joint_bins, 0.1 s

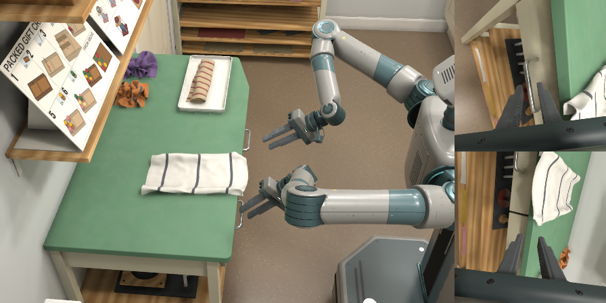R joints 105 42 -115 143 -150 88 20, 594 -183 857, 82 0 -57, 57 0 82, 31. L joints 101 16 -125 117 39 -74 30, 658 48 734, 71 1 -71, 71 0 71, 29. Torso joints 525. Base. Camera 587 1282 2195, 8 -72 -69, -100 -9 -2

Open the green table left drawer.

128 128 128 128 128 128 128 61 127 128 128 127 128 129 127 57 128 128 128 128
